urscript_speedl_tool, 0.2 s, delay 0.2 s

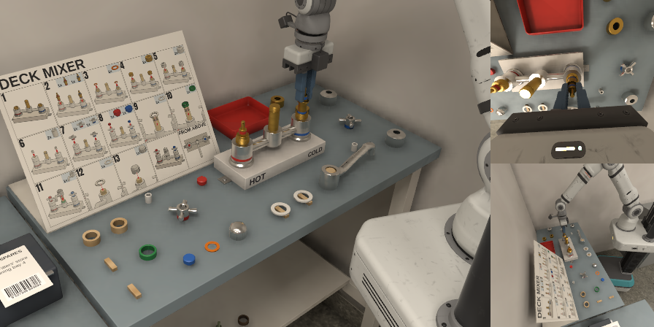R 159 583 1136, 0 100 -1, 76 1 65, 15. Camera 725, 2 57 82, 100 -4 0

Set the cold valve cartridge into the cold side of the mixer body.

speedl(in_tool([-0.001, 0.001, 0.028, 0.00, 0.00, 0.00]), a=5)
rq_move(232)
